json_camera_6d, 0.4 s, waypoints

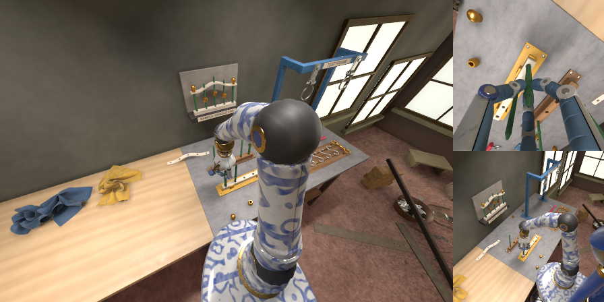R -6 111 718, 1 69 72, -44 -65 62, 10, tips 0 -13 146, 11 6 147, -11 6 147. Base. Camera 728, 0 -69 -72
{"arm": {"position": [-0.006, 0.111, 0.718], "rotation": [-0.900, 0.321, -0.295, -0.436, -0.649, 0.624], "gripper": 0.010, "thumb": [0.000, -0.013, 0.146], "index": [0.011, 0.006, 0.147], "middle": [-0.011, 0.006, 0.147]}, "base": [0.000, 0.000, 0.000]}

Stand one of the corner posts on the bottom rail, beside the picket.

{"arm": {"position": [-0.004, 0.118, 0.727], "rotation": [-0.900, 0.321, -0.295, -0.436, -0.650, 0.623], "gripper": 0.000, "thumb": [0.000, -0.009, 0.144], "index": [0.006, 0.004, 0.144], "middle": [-0.005, 0.004, 0.144]}, "base": [0.000, 0.000, 0.000]}
